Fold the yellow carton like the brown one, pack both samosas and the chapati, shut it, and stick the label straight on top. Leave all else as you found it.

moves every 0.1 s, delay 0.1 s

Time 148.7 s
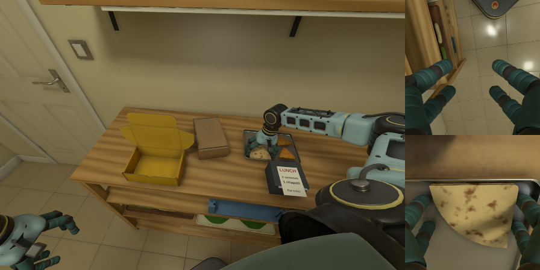C547 R568647363500600500401500512096t518444631i519556631m481556631r481444631e604560303 L412615268515599507472511405044t518530631i519470631m481470631r481530631e381568191 E472546

Rt500511500i500488500m500488500r500512500
Rt500499500i500501500m500501500r500512500
Rm500503500r500512500
Rt500505501i500494501m500494501r500502501
Rt500507501i500490501m500490501r500501501
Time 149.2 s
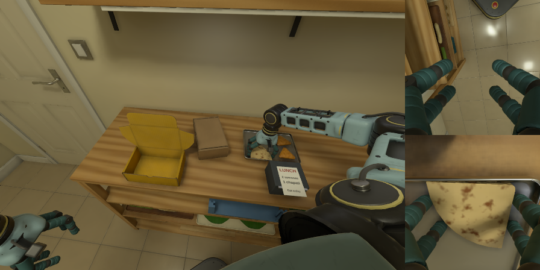C547 R568647363500600500401500512088t518448631i519552631m481550631r481460632e604560303 L412615268515599507472511405044t518530631i519470631m481470631r481530631e381568191 E472546

Rr500499500
Rm500494500
Ri500494500
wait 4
R499499499
hold
hold
R500493500
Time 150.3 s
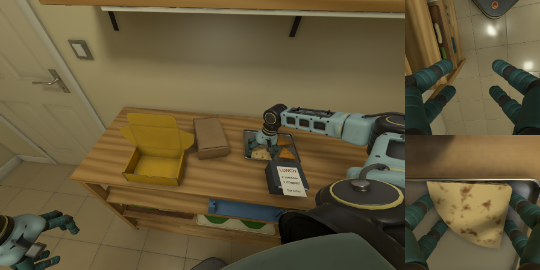C547 R568647363500600500401500512083t518449631i519549631m481547631r481459631e604560303 L412615268515599507472511405044t518530631i519470631m481470631r481530631e381568191 E472546

R500485501
R500473501
R500467499
R500473499
R500484498
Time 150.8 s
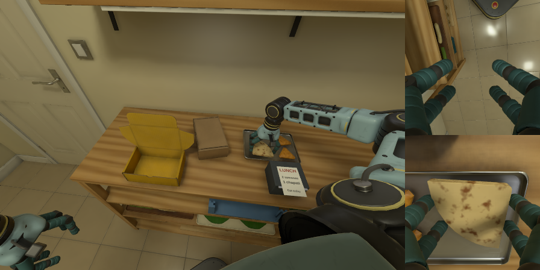C547 R568637363500600500401500512083t518449632i519548631m481547631r481459631e606557301 L412615268515599507472511405044t518530631i519470631m481470631r481530631e381568191 E472546

R500494499
L500500499
hold
hold
R496487496
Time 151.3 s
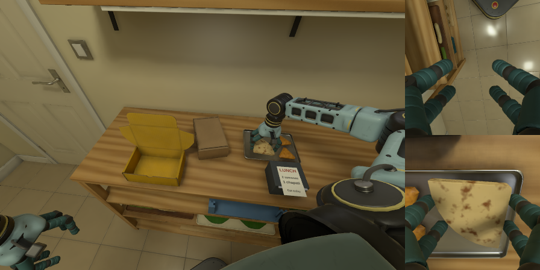C547 R568636363500600500401500512082t518450632i519548631m481546631r481459631e606556301 L412615268515599507472511405044t518530631i519470631m481470631r481530631e381568190 E472546

R491475493
R481468487
R472469482
R462477477
R455486474
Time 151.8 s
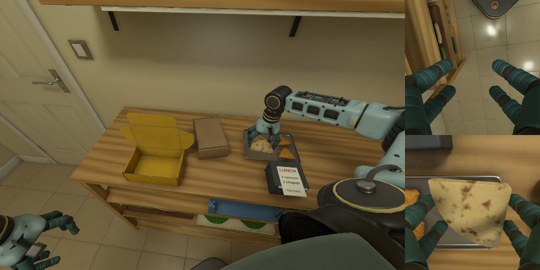C547 R559625358501600501401500512082t518450632i519548631m481546631r481459631e607554300 L412615268515599507472511405044t518530631i519470631m481470631r481530631e381568191 E472546

R450493473
R448496472
R447496471
R447496471
R447496471
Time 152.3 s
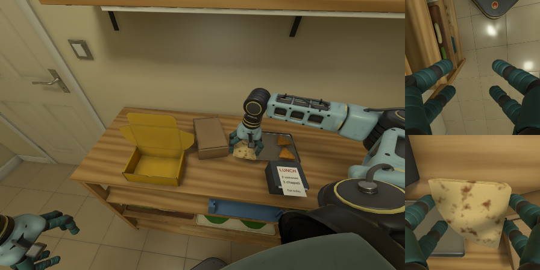C547 R535623345501600501401501512081t518450632i519548631m481546631r481459631e602560306 L412615268515599507472511405044t518530631i519470631m481470631r481530631e381568191 E472546

R448496471
R448496472
R447496474t500506500i500494501m500496500r500502500e464519524
R445497478499499501500
R444497482
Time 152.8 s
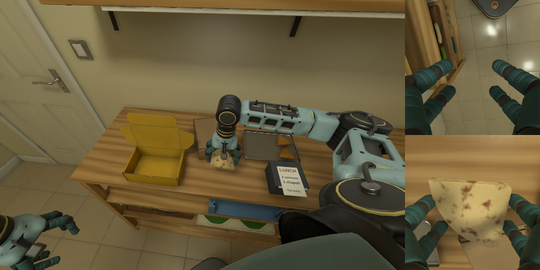C547 R514622335501600500401501512080t518451631i519548631m481546631r481460631e588568316 L412615268515599507472511405044t518530631i519470631m481470631r481530631e381568191 E472546

R443498486
R442498490
R441499495
R441499499
R442500503
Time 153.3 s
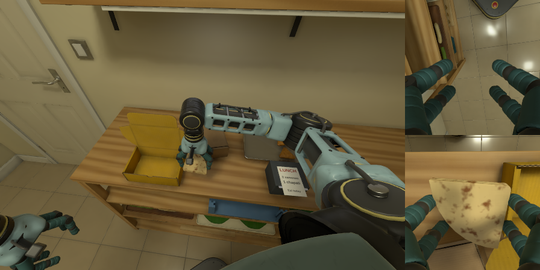C547 R489621332501600499401501512080t518451631i519547632m481546631r481461631e564575323 L412615268515599507472511405044t518530631i519470631m481470631r481530631e382568191 E472546

R442500505
R442499506
R443500506
R447503507
R451506507
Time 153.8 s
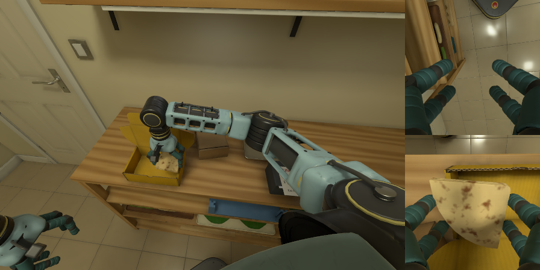C547 R464622334501600499401501512079t518452631i519547632m481545631r481461631e539575324 L412615267515599507472511405044t518530631i519470631m481470631r481530631e382568190 E472546

R460511508
R469514508
R482512506
R492506503
hold
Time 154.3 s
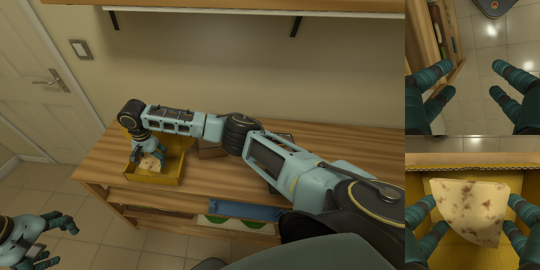C547 R451627337501600499401501512079t518452631i519547632m481545631r481461631e526575320 L413615267515599508472511405044t518530631i519470631m481470631r481530631e382567190 E472546

hold
R502500500
R502500500501500500500
hold
hold
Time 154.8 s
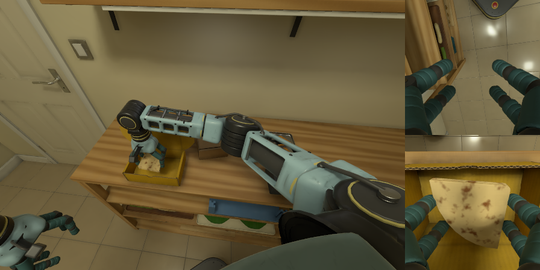C547 R451627337500600500401500512079t518452631i519547632m481545631r481461631e526575320 L412615267515599508472511405044t518530631i519470631m481470631r481530631e382567190 E472546

R501512501
R501525502e497506496
R501536502e496509494
R501537503
R502532502
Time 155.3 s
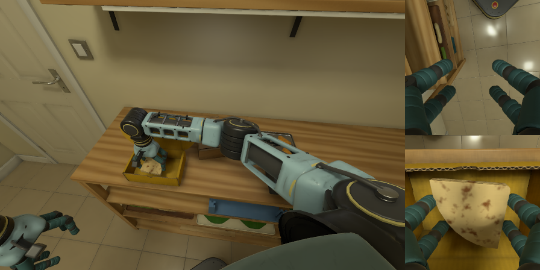C547 R451637338501600500401501512079t518452631i519547632m481545631r481461631e525578318 L412616267515599508472511405044t518530631i519470631m481470631r481530631e382568190 E472546

R502526501
R502520500
R502516499t500503500i500497500
R501509500t500501500i500499500m500499500
R501504500t500499500i500501500m500501500r500499500
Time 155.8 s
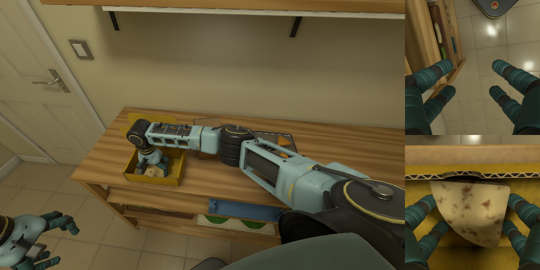C547 R451646338501600500401501512079t518451631i519547632m481545631r481461631e524581316 L413616267515599508472511405044t518530631i519470631m481470631r481530631e382568190 E472546

Rt500497500i500503500m500504500r500496500
Rt500495500i500505500m500506500r500494500
Rt500487500i500513500m500514500r500480500
Rt500491500i500510500
hold
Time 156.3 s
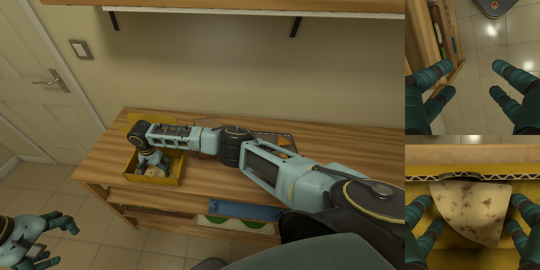C547 R451647338500600500401500512101t518440631i519558632m481557631r481446632e524581316 L412616267515599508472511405044t518530631i519470631m481470631r481530631e382568190 E472546

Rr500494499
hold
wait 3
R503500500
hold
hold
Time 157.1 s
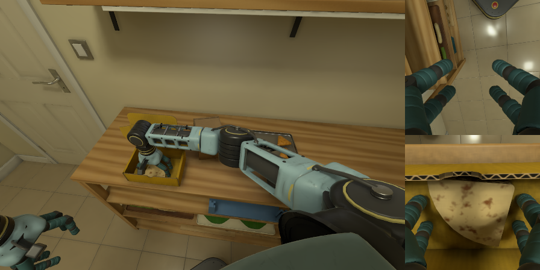C547 R451647338500600500401500512103t518440631i519559632m481560631r481440631e524581316 L413616267515599508472511405044t518530631i519470631m481470631r481530631e382568190 E472546

hold
R502480497500499501500
R503460496m500499500r500501500
R505446495t500504501i500495501m500494501r500507501
R511445494499501500500t500504500i500497500m500496500r500504500
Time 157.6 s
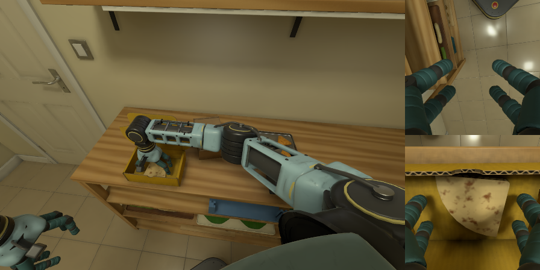C547 R452637338499600501401499511102t518440631i519559632m481558631r481442631e527578319 L413616267515599508472512405044t518530631i519470631m481470631r481530631e382568190 E472546

R529457493499504500500t500504500m500496500r500504500
R547470495499506500500t500508499i500493499m500497499r500503499e547495515
R563483495499508500500t500504499i500497499m500497499r500504499
R570490495499509499500t500508500i500493500m500491500r500509500
R572494494499509499500i500496500m500495500r500505500
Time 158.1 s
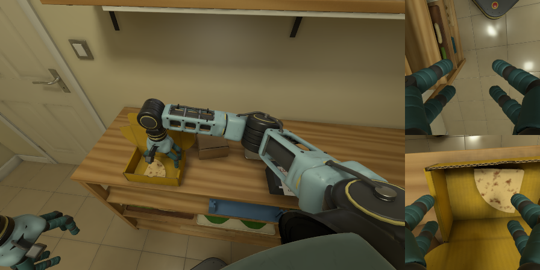C547 R473624335499600500402499520083t518451631i519551631m481550631r481451631e547576324 L412616267515599508472512405044t518530631i519470631m481470631r481530631e382568190 E472546

R572496495499509499500t500511500i500490500m500490500r500510500
R572496496499509499500t500504500i500490500m500495500r500505500
R572497498499509499500t500504500i500490500m500495500r500505500
R572498502499509499500t500505500i500496500m500495500r500505500
R572499506499509499500i500496500m500495500r500505500
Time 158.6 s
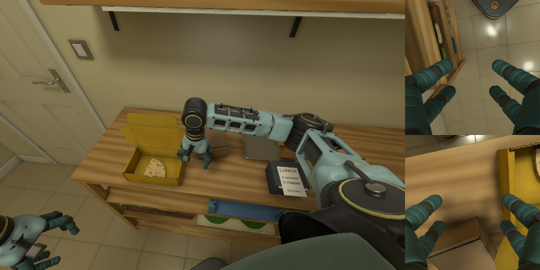C547 R500623335498600500405498532065t518459631i519540632m481543631r481458631e576574320 L412616268515599508472512405044t518530631i519470631m481470631r481530631e382568190 E472546

R571499511499508499500m500495500r500505500
R570500515500508499500t500502500i500495500m500496500r500505500
R569501518500507499500t500504500i500493499m500494500r500507500
R569501519500507499500t500501500i500500499m500499500r500501500
R568501520500507499500t500499500i500502500r500499500
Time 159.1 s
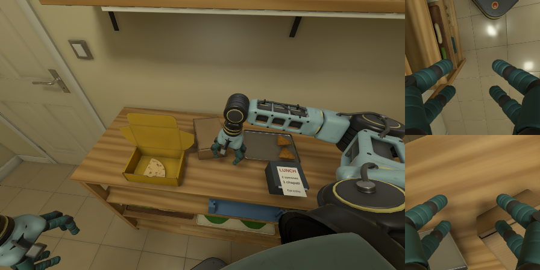C547 R530623341499600500409499542054t518464631i519534631m481536631r481465631e599563308 L412616268515599508472511405044t518530631i519470631m481470631r481530631e381568191 E472546

R568501520500507499500
R568501520500507499500
R568501520500507499500r500499500
R568500520500507499500
R568500520500507499500
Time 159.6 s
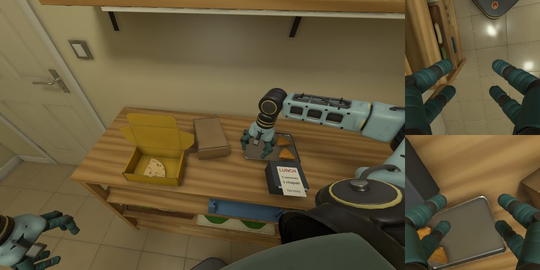C547 R562624352499600499415500552058t518463631i519537631m481537631r481463631e609550296 L412616268515599508472511405044t518530631i519470631m481470631r481530631e381568191 E472546

R567500520501507499500e509489484
R566502519501506499500e506492487
R564506517501505500500
R559512514500505500500
R552521509
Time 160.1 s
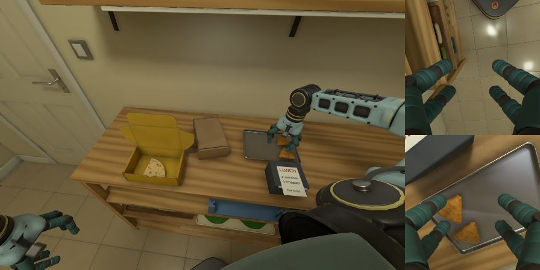C547 R587626359499600500419499559058t518463631i519537631m481537631r481463631e612546291 L412615268515599508472511405044t518530631i519470631m481470631r481530631e381568191 E472546

R542527504
R527521501
R513511499
hold
hold
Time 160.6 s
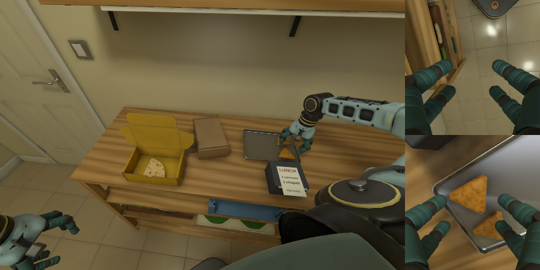C547 R598633361499600499420499560058t518463631i519537631m481537631r481463631e611547292 L412615268515599507472511405044t518530631i519470631m481470631r481530631e381568191 E472546

hold
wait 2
R499500499
R498500499
hold
R498499499
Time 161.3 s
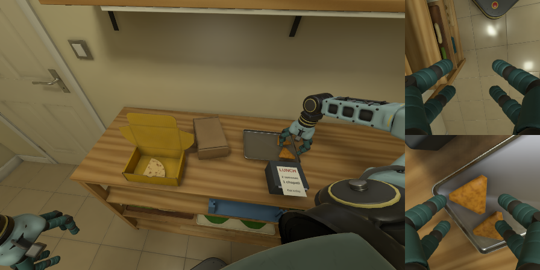C547 R598633361499600500420500560058t518463631i519537631m481537631r481463631e611547292 L412615268515599507472511405044t518530631i519470631m481470631r481530631e381568191 E472546

hold
hold
hold
R500512497501500499500
R500524496
R500530496
